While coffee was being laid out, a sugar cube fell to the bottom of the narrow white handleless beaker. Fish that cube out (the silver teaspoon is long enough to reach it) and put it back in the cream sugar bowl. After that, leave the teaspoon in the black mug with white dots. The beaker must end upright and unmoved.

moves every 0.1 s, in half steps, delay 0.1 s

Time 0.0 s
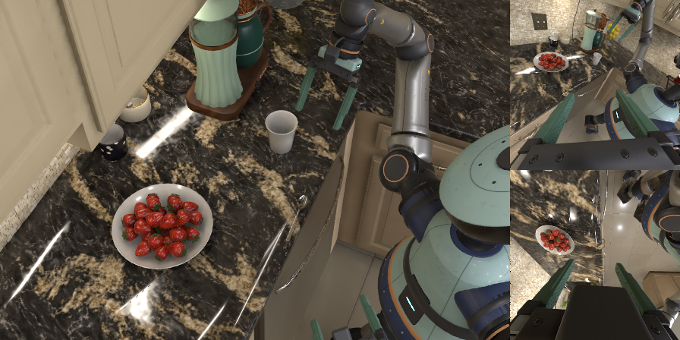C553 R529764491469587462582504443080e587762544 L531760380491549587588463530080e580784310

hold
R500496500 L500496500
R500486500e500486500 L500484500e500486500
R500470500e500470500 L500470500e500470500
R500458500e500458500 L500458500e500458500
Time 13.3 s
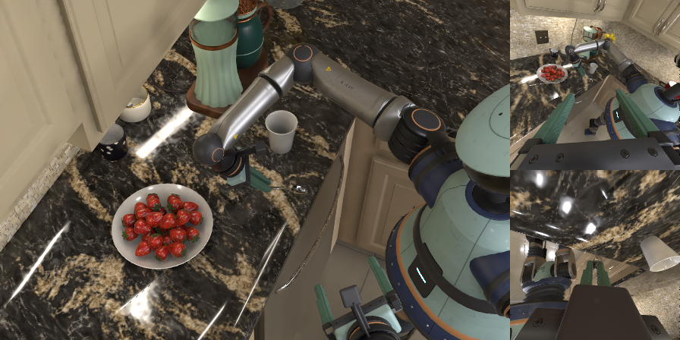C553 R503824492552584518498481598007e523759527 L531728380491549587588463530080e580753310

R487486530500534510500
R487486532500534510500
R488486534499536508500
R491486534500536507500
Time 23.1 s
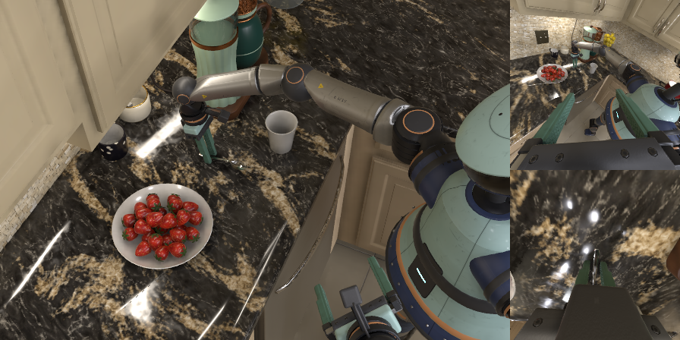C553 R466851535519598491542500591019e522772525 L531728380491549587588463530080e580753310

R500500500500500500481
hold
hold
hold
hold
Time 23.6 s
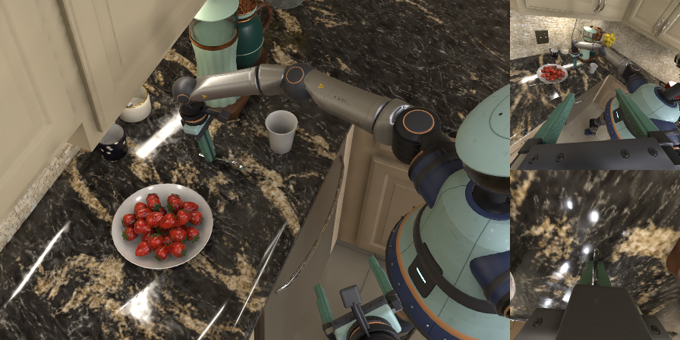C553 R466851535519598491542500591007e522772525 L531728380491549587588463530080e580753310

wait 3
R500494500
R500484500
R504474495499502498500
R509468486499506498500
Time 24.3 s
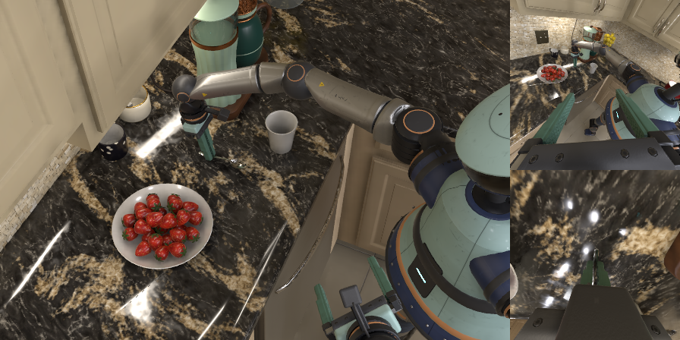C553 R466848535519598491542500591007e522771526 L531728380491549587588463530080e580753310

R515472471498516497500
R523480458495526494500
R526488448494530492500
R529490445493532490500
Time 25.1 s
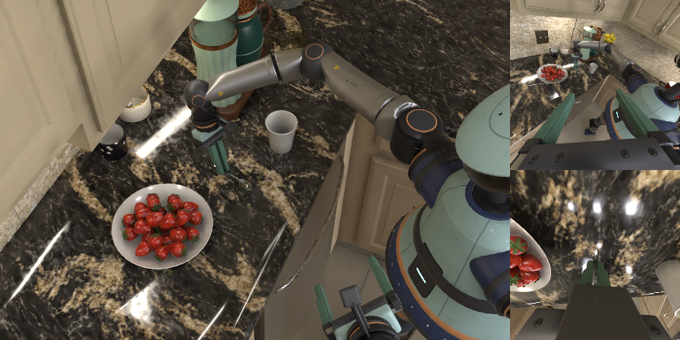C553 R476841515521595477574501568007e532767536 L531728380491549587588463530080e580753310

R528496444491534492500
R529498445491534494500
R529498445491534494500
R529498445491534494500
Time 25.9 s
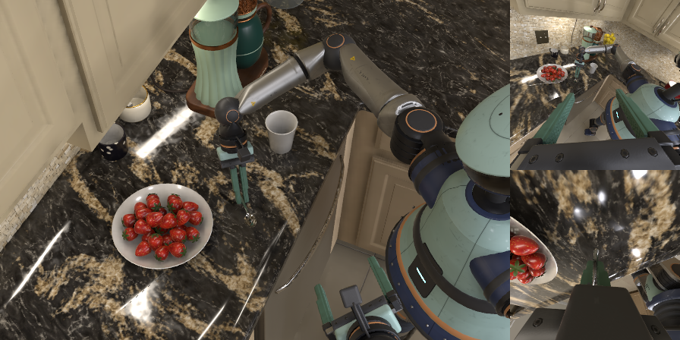C553 R488841491509590457598500522007e544767544 L531728380491549587588463530080e580753310

R529504445489534498500
R529506445489534498500
R529508448490534500500
R527508449490534500500
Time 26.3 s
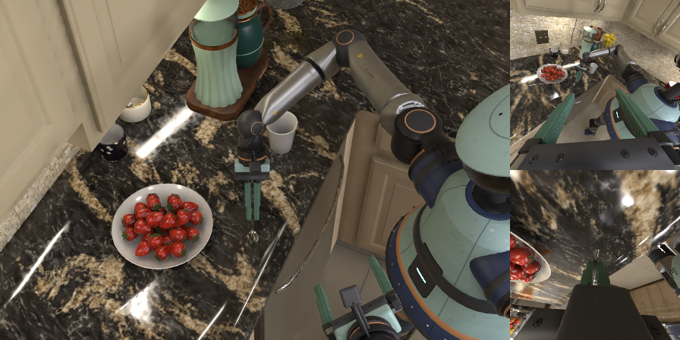C553 R494842479498586449600501496007e551768547 L531728380491549587588463530080e580753310

R525508454490530500500
R519512463488524501500
R513514478487514502500
R507518490487506502500
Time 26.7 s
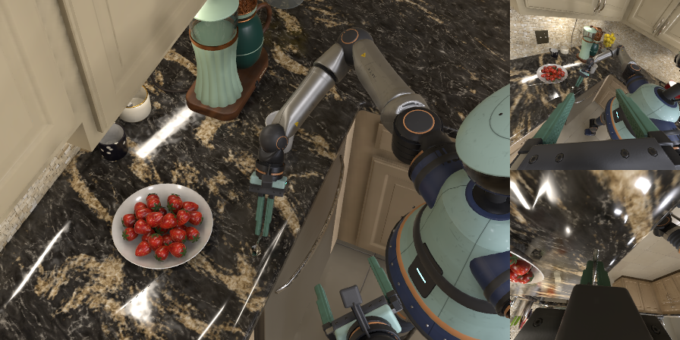C553 R499845470486582444597500476007e554767549 L531728380491549587588463530080e580753310

R502516499484502502500
R498512501481500504500
R500506503479500506500e512506503
R501506504479502506500
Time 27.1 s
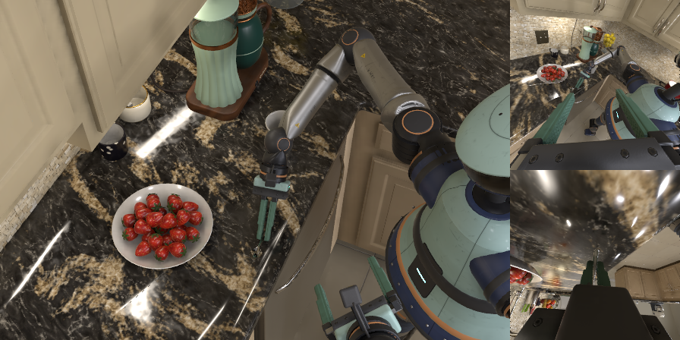C553 R499847469483573434597500475007e556768549 L531728380491549587588463530080e580753310

R501508504481500504500
R498506504481500504500
R500504503479500506500
R501502502482500506500
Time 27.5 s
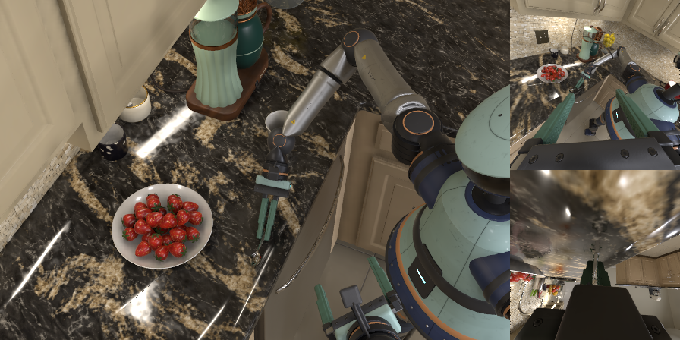C553 R499848469480561424597499474007e557769550 L531728380491549587588463530080e580753310

R501502502486500505500e492498496
R498500501490500503500
hold
hold
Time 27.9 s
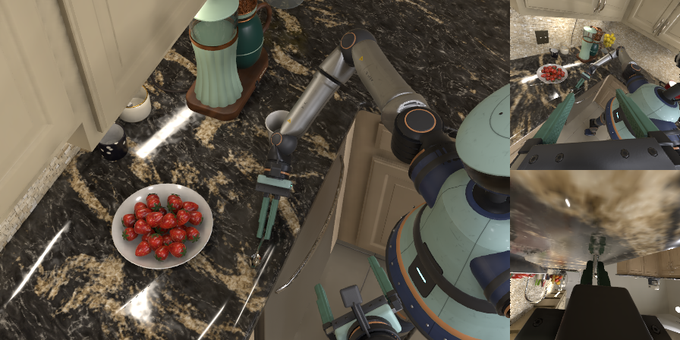C553 R500848470478553418597500474007e556769549 L531728380491549587588463530080e580753310

hold
hold
R500502500
hold
R500504500
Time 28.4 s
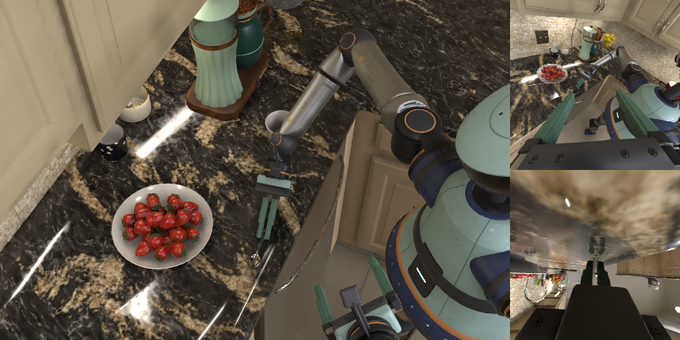C553 R499848470478553418597500474007e556769549 L531728380491549587588463530080e580753310

R500506500
R500506500
R500506500
R500506500
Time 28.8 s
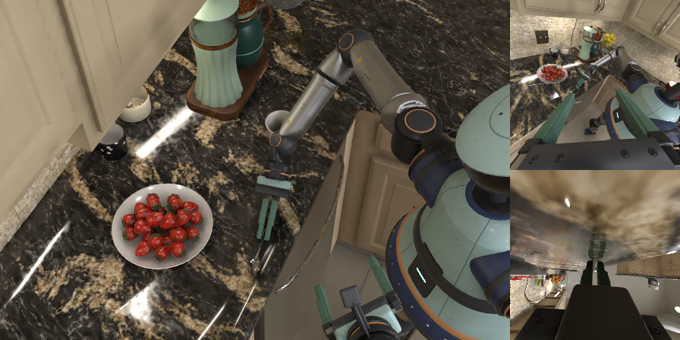C553 R499849470478553418597500474007e555769549 L531728380491549587588463530080e580753310

R500506500
R500508500
R500500500
hold
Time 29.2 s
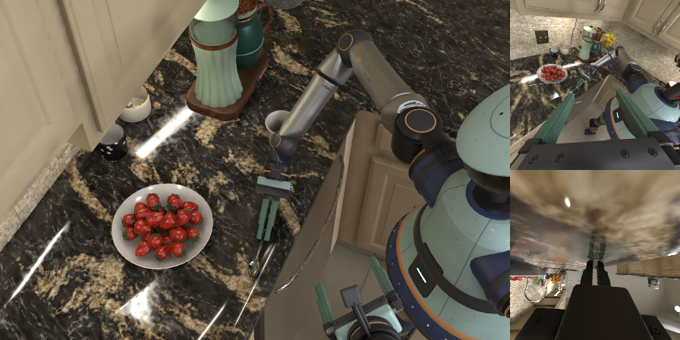C553 R499849470478552417597500474007e555769549 L531728380491549587588463530080e580753310

hold
hold
hold
hold
R500492500
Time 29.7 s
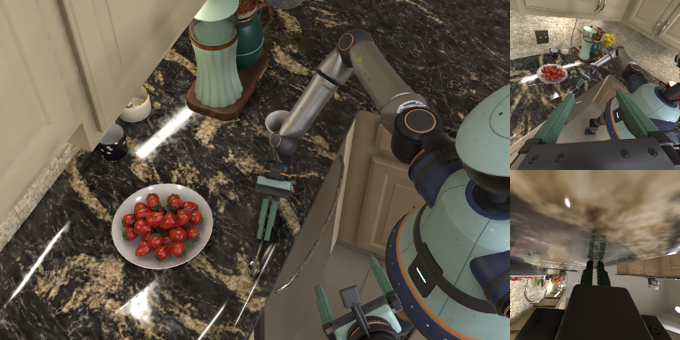C553 R499849470478553418597500474007e555769549 L531728380491549587588463530080e580753310

R500482500
R502466499
R501450502500498500500
R502438509
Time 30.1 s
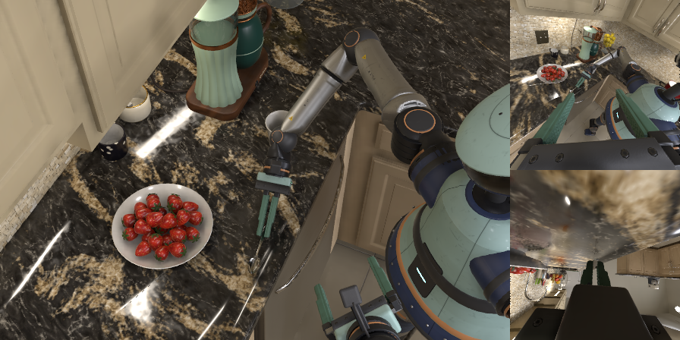C553 R500844470478553418597500474007e558769550 L531728380491549587588463530080e580753310

R503432518503500500500
R508432534507500500500
R510436550509502498500
R511442564510502497500
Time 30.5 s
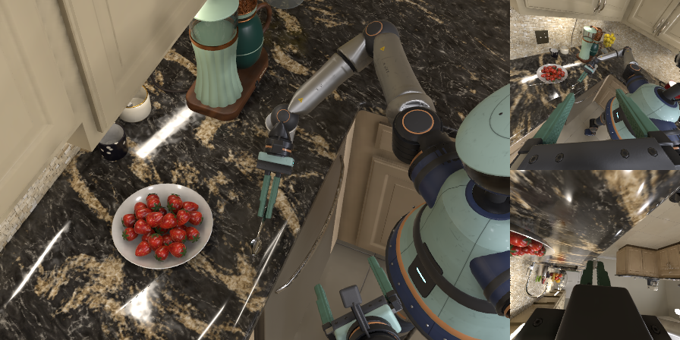C553 R501830476478557420597501474007e569765553 L531728380491549587588463530080e580753310

R513448573512502496500
R513450583514504495500
R513452583514504495500
R514454588516502495500
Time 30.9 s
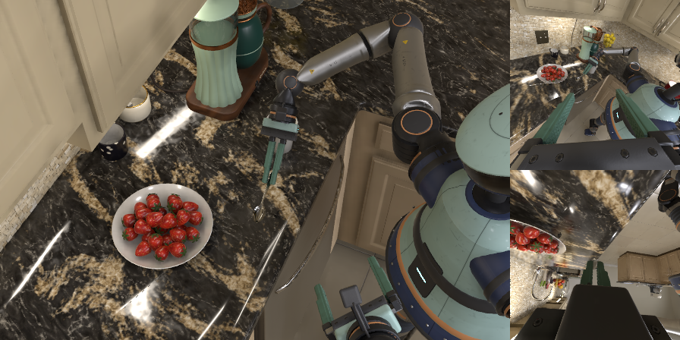C553 R504818492478565427596500471007e582760553 L531728380491549587588463530080e580753310

R513458590516502495500
R513462590515504494500
R514466592516504495500
R514472595518504494500
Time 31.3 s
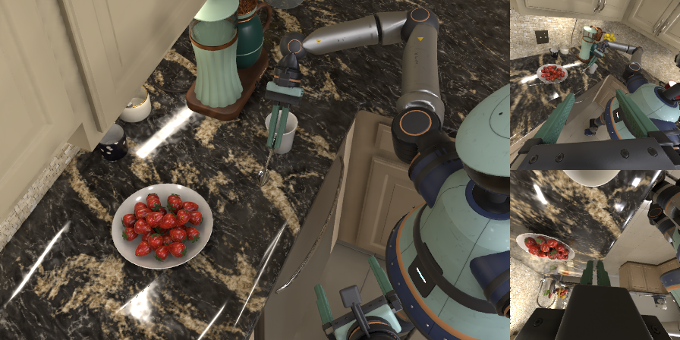C553 R508808515479575438595500468007e591755552 L531728380491549587588463530080e580753310

R514476598518504494500
R515482599518504494500
R513488600518504494500
R514494598520504493500
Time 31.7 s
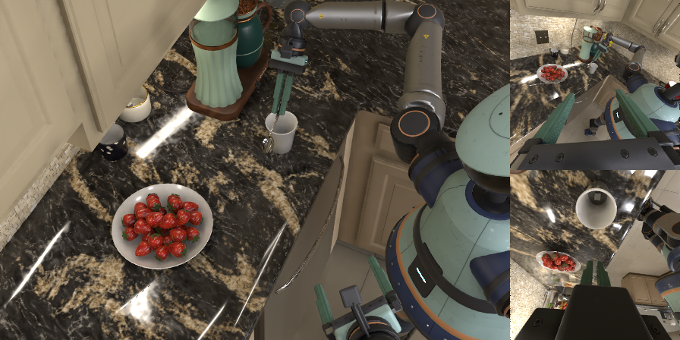C553 R511804534481583447594500466007e592752551 L531728380491549587588463530080e580753310

R512498596520504493500
R511498587516504495500
R510500570514504495500
R506502548510502497500
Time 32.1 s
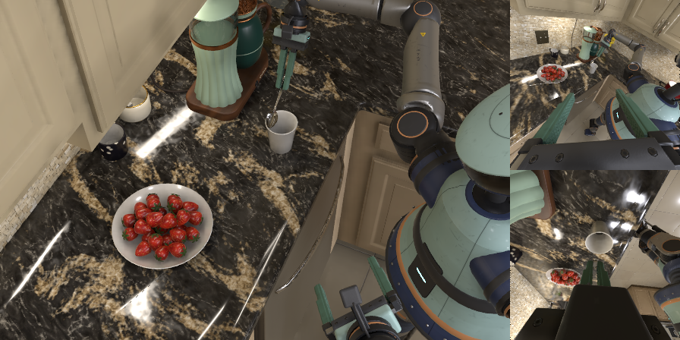C553 R513803554483590459593500463007e590750551 L531728380491549587588463530080e580753310

R503502528506500498500
R501502514
hold
hold
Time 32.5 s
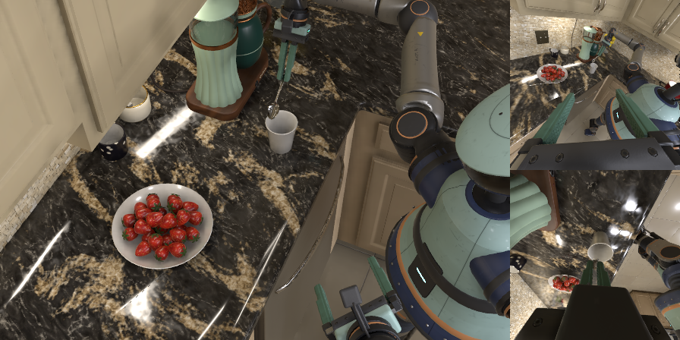C553 R514804559485591462593500462007e588749551 L531728380491549587588463530080e580753310

hold
R504502499506500498500
R507504500514500495500
R513504500524500492500
R517506500532500489500
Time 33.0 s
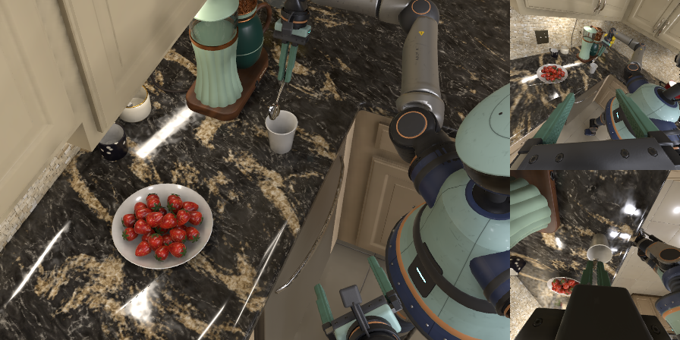C553 R515804559486593467593500462007e589748551 L531728380491549587588463530080e580753310

R517510500533498487500
R510514497533498487500e498480494
R503516490535500486500
R498518487535500486500
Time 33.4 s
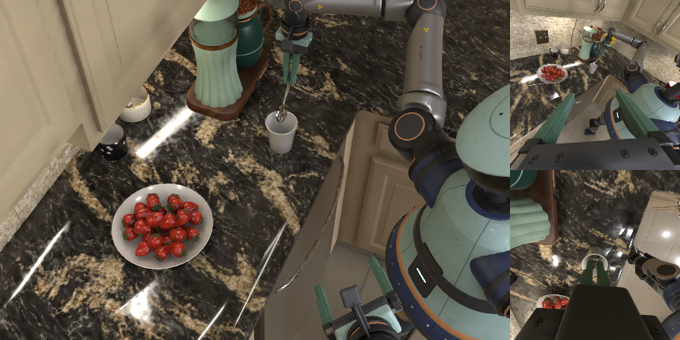C553 R518806559496599491593501463007e590742549 L531728380491549587588463530080e580753310

R495518484533500487500
R494520482533500487500
R494522482532500486500
R492524479534500485500
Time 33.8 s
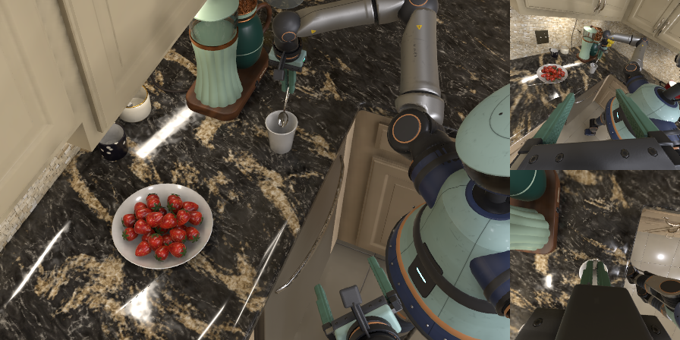C553 R517810556506598517593501463007e584738548 L531728380491549587588463530080e580753310

R492524479533500487500
R493524478532500489500
R494522479529500488500
R493520480526500491500
